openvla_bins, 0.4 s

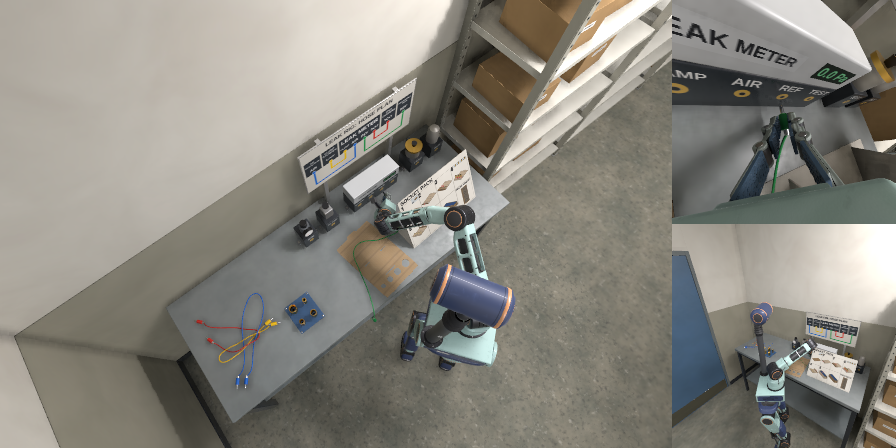R 248 -130 1983, 15 -48 86, 54 -69 -48, 14. Base. Camera 2737, -6 -38 -92

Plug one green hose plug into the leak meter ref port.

128 123 129 128 128 128 0 128 128 128
